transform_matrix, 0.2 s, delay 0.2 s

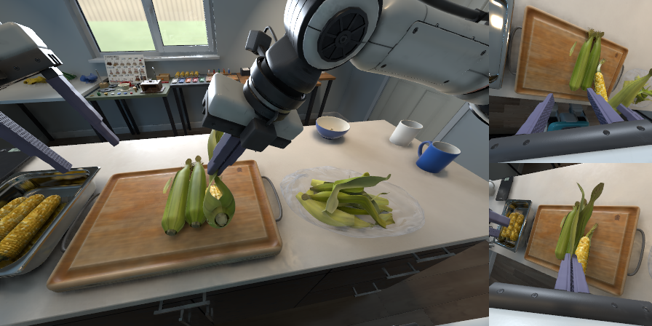R 402 -12 230, 30 44 -85, 6 -89 -44, 2. L 447 206 270, -5 -30 -95, 36 -89 26, 76. Base. Head -12 41. Camera 153 -17 453, 74 -16 -66, -21 -98 0
right matrix: 0.953 0.060 0.296 0.402 -0.080 -0.895 0.439 -0.012 0.291 -0.442 -0.848 0.230; gripper: 0.002
left matrix: 0.930 0.364 -0.051 0.447 0.333 -0.893 -0.303 0.206 -0.156 0.265 -0.952 0.270; gripper: 0.076
base: 0.000 0.000 0.000
head: -0.208 0.716

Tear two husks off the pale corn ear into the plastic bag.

right matrix: 0.887 0.345 0.307 0.403 0.137 -0.831 0.540 -0.024 0.441 -0.437 -0.784 0.273; gripper: 0.000
left matrix: 0.818 0.562 -0.123 0.445 0.449 -0.757 -0.474 0.159 -0.360 0.333 -0.872 0.276
head: -0.210 0.716
